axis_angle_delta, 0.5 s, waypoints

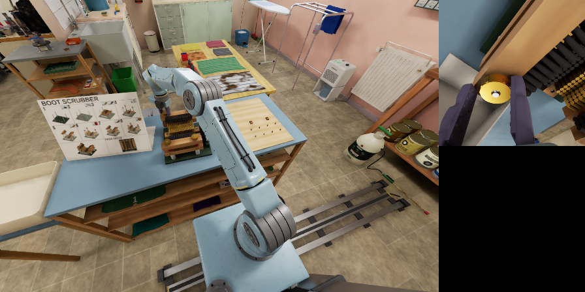R 699 213 145, 0 0 -100, -68 -73 0, 39. Base. Head -19 52. Camera 12 160 666, 59 -20 -78, -32 -95 0

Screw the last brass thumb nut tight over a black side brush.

position: 0.2 0.1 0.0; rotation: 0.46 -0.16 0.87 0.9; gripper: 0.0
base: 0.0 0.0 0.0
